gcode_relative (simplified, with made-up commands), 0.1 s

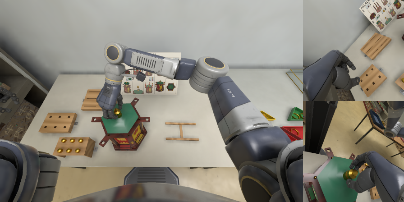R 343 150 290, 0 0 -100, -90 43 0, 29, tips 15 25 124, 24 69 125, 6 69 125, -10 41 65, -22 40 58. L 344 562 334, 0 1 -100, -96 26 0, 11, tips 15 -28 125, 15 -66 126, 6 -43 74, -10 -40 66, -21 -39 60. Base. Head 0 57. Camera 103 3 749, 54 0 -84, 0 -100 0

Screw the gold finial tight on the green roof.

T1 G91 G1 X-0.2 Y0.3 Z-0.2 A0.1 B-0.1 C7.5 S29.3
T1 M100 (little) 0.8 -0.5 0.9
T2 G91 G1 X0.0 Y0.0 Z0.0 A0.0 B0.0 C0.0 S10.6
